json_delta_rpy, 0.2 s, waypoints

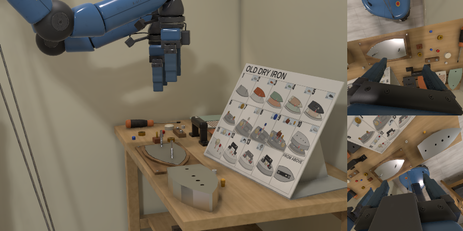R 523 89 1067, 0 0 -100, 0 -100 0, 94. L 458 298 1004, 0 0 -100, 0 100 0, 94. Base. Camera 692 -1423 1296, -11 97 -22, 99 11 -3

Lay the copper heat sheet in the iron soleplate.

{"right": {"position": {"x": 1.8, "y": 1.5, "z": -1.1}, "rotation": {"roll": -0.1, "pitch": 0.1, "yaw": 0.0}}, "left": {"position": {"x": 1.6, "y": 1.4, "z": -1.4}, "rotation": {"roll": -0.1, "pitch": 0.1, "yaw": 0.0}}, "base": {"forward": 22.1, "left": 8.5, "turn_left": 2.3}}
